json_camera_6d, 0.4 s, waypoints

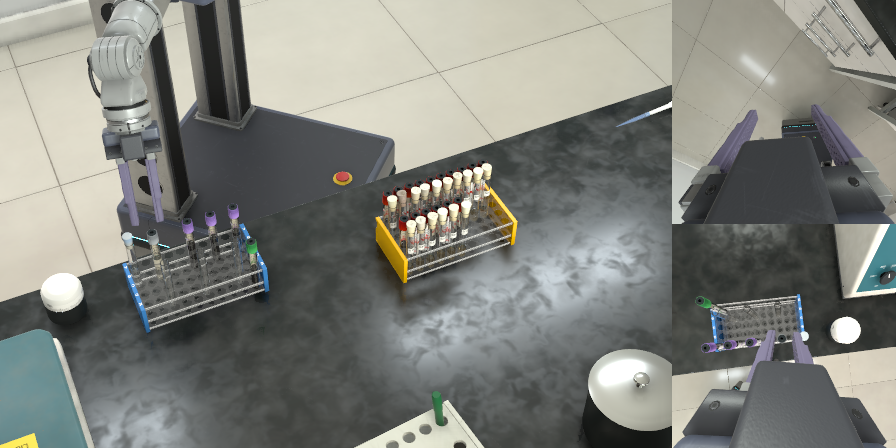R -284 -14 1601, 11 93 35, -98 17 -12, 25. L 591 -510 2083, 2 69 72, -36 68 -64, 80. Camera 1284, -2 -69 -72
{"right": {"position": [-0.284, -0.014, 1.601], "rotation": [0.174, 0.326, -0.929, -0.978, 0.167, -0.124], "gripper": 0.025}, "left": {"position": [0.591, -0.510, 2.083], "rotation": [0.931, 0.247, -0.269, -0.364, 0.677, -0.639], "gripper": 0.080}}

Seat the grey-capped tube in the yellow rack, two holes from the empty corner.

{"right": {"position": [-0.282, -0.014, 1.602], "rotation": [0.174, 0.328, -0.928, -0.978, 0.168, -0.125], "gripper": 0.025}, "left": {"position": [0.591, -0.510, 2.083], "rotation": [0.931, 0.247, -0.269, -0.364, 0.677, -0.640], "gripper": 0.080}}
